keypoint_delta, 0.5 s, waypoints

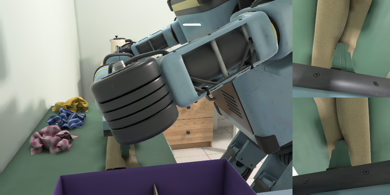R -83 357 758, 2 99 -11, -99 0 -13, 0. L -73 356 655, -2 99 12, 99 0 13, 0. Base. Camera 1153, -1 28 96, 100 4 0

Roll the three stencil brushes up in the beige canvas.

R486471498507499500498499499 L488471499503500500494500499 B500500500
